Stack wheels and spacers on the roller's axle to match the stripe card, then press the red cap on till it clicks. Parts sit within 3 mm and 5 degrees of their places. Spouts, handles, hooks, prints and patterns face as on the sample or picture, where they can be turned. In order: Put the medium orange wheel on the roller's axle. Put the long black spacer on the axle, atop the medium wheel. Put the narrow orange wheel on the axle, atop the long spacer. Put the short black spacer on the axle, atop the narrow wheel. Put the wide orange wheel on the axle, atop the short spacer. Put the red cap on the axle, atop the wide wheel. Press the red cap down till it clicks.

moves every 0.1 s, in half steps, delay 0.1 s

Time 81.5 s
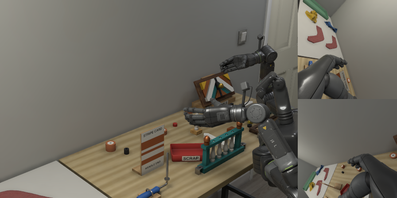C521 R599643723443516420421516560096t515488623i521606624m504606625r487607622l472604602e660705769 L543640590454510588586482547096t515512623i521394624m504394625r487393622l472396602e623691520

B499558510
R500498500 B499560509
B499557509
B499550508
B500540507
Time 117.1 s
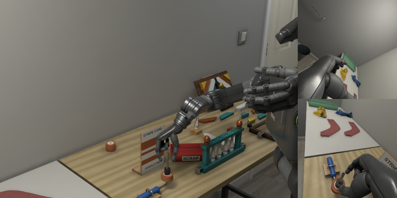C521 R517694598502593464400501497025t515520624i515573626m507545566r490542557l478541552e575672685 L561574474410509542539481590096t515512623i521394624m504394625r487393622l472396602e672615458

R485400571499514499500t500483500i500517500r500499506l501499506
R479416593499528499500t500487500i500513500m500500503r500499505
R474438610500540500500t500493500m500501502r500499504l500501503
R474462621500546500500r500500502l500500502
R476484631500550500500m500500501r500500501
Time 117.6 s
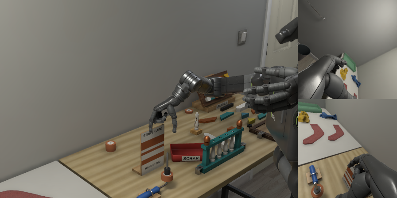C521 R513673619494593464401500517055t515499624i515594626m506544574r490540565l478540559e576659695 L561574474410509542539481590096t515512623i521394624m504394625r487393622l472396602e672615458

R481500638501552499500r500500501
R485508642501552499500e558488546
R489512643500550500500l501500500
R496520642500550500500
R501526643500550500500
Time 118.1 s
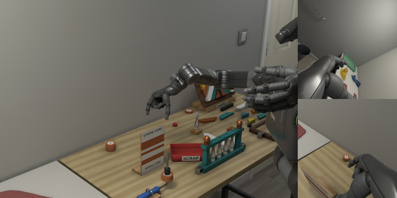C521 R509674654480593470418501557055t515499624i515594626m506543574r490540566l479539560e590654707 L561574475410509542539481590096t515512623i521394624m504394625r487393622l472396602e672615458

R506528640501548499500
R512532640501548499500
R519532638501548499500
R523532639501548501500
R530530638501546501500
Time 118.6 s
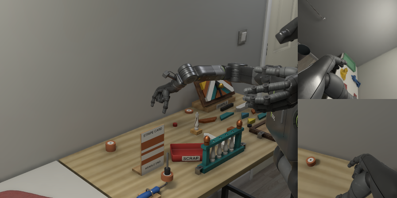C521 R512681690469593481449501586055t515499624i515594626m506543574r490540566l479539560e606648716 L561574475410509542539481590096t515512623i521394624m504394625r487393622l472396602e672615458

R534530636500546500500
R541530634501546499500
R546532633501544499500
R551532630501544499500
R555532628500542500500
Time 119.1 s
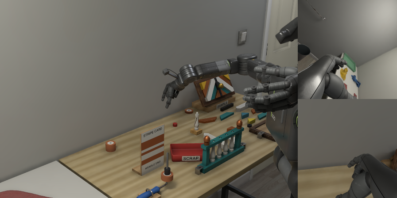C521 R523690728464593496490501599055t515499624i515594626m506543574r490540566l479539560e620637720 L561574475410509542539481590096t515512623i521394624m504394625r487393622l472396602e672615458

R561534625500542500500
R565534621501540499500
R571538618501542499500
R573538615501540499500
R577540611501538499500
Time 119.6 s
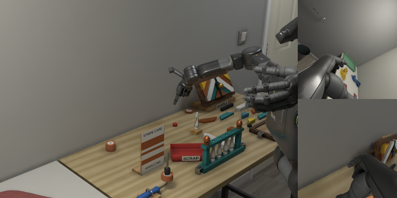C521 R539698756464593507522501598055t515499624i515594626m506543574r490540566l479539560e625631721 L562574475410509542539481590096t515512623i521394624m504394625r487393622l472396602e672615458

R579540603500536500500
R571546588500530500500
R556546572501524499500
R531542543
R513534521
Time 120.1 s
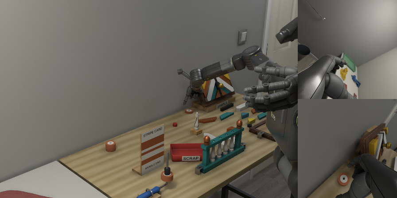C521 R556710779468593516546501589055t515499624i515594626m506543574r490540566l479539560e625631721 L562574475410509542539481590096t515512623i521394624m504394625r487393622l472396602e672615458

R503518506
hold
hold
hold
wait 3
R497498494
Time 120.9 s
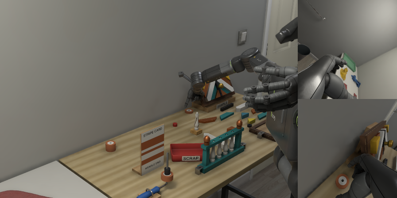C521 R557713781468593516547500588055t515499624i515594626m506543574r490540566l479539560e624634721 L561574475410509542539481590096t515512623i521394624m504394625r487393622l472396602e672615458

R496498493
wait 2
R499498499
hold
R500500500t500504500i500497500
R502506504t500505500i500496500
R503516511t500505500i500496500
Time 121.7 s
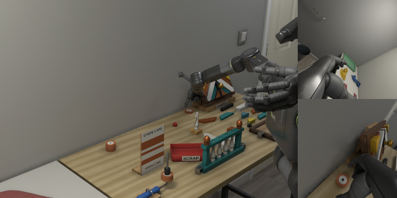C521 R557713781468593516547500589054t515500624i515593626m506543574r490540566l479539560e624633721 L561574475410510542539481590096t515512623i521394624m504394625r487393622l472396602e672615458

R505528515501502501500t500505500i500496500
R506538517t500505500i500496500
R503542511t500504500i500496500
R500540506t500504500i500496500
R499532501t500504500i500496500
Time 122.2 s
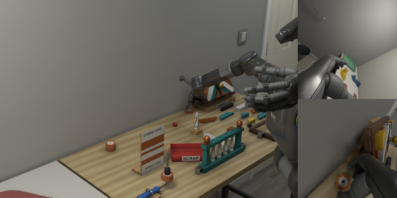C521 R559721784468593517547500588042t515508624i515587626m506543574r490540566l479539560e623639721 L561574475410510542539481590096t515512623i521394624m504394625r487393622l472396602e672615458

R499522499t500504500i500496500
Rt500504500i500496500
Rt500503500i500495500
Rt500503500i500495500
R499498499t500503500i500495500
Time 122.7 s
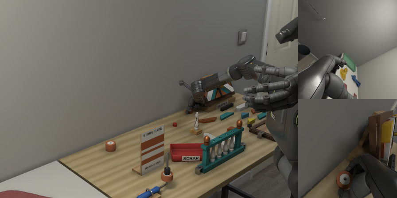C521 R559726784468593517547500588034t515513624i515580626m506543574r490540566l479539560e621642720 L561574475410510542539481590096t515512623i521394624m504394625r487393622l472396602e672615458

Rt500504500i500495500
Rt500504500i500494500
Rt500501500i500498500
Rt500506499i500493499m500500499r500500499l500500499
Rt501512498i501488497m500500497r500500497l500500497
Rt501515498i501486497
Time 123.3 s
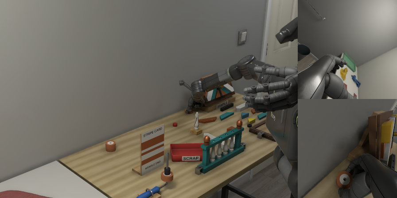C521 R559726784468593517547500588028t515516624i515574626m506543574r490540566l479539559e621642720 L561574475410509542539481590096t515512623i521394624m504394625r487393622l472396602e672615458

Rm500500497r500500497l501500497
R499488499t501516497i502485497m500500497r500500497
R499476499m500500497l501501498
R493450493500498500500m500500497r500500497l500500498
R485428484500494500500
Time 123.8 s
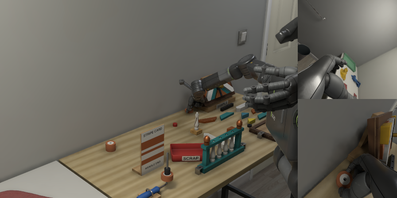C521 R559724784468593517547500588026t515517624i515573625m506544569r490540561l479540555e622641720 L561574475410510542539481590096t515512623i521394624m504394625r487393622l472396602e672615458

R462422459500488500500m500500497r500501497l500500498
R434434427500478500500
R416448405500470500500m500500497r500501498l500501498
R413454397500466500500
R416456391500464500500
